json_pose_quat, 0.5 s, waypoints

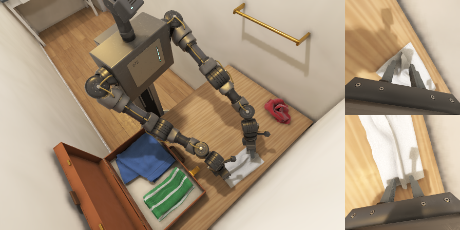R 707 -101 811, 31 12 -94, 92 -30 27, 36. L 763 100 811, 44 -21 -87, 39 -83 39, 36. Base. Camera 749 -359 1927, -41 28 -87, 74 66 -14
{"right": {"position": [0.707, -0.101, 0.811], "rotation": [0.046, 0.789, 0.590, 0.165], "gripper": 0.036}, "left": {"position": [0.763, 0.100, 0.811], "rotation": [0.159, 0.938, 0.240, 0.194], "gripper": 0.036}, "base": [0.000, 0.000, 0.000]}

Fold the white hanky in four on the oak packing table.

{"right": {"position": [0.708, -0.102, 0.810], "gripper": 0.022}, "left": {"position": [0.763, 0.100, 0.809], "gripper": 0.024}}
